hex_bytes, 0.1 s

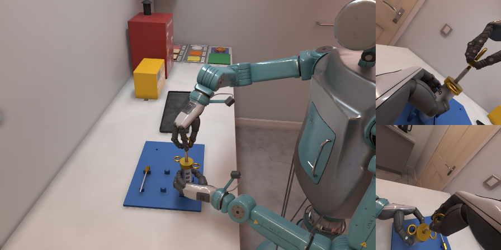R 3 518 681, 0 99 -11, -78 -7 -63, 6, tips 15 33 125, 22 52 126, 4 56 125. L 2 636 681, -32 12 94, 95 0 33, 29, tips 15 -22 125, 22 -66 125, 4 -67 125. Base. Camera 728, 1 54 84, 100 -1 0

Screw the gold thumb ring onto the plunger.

7FF7FD819800800800FFF800800800800800800800800800800800800800800800D92800800800800800800800800800800800800
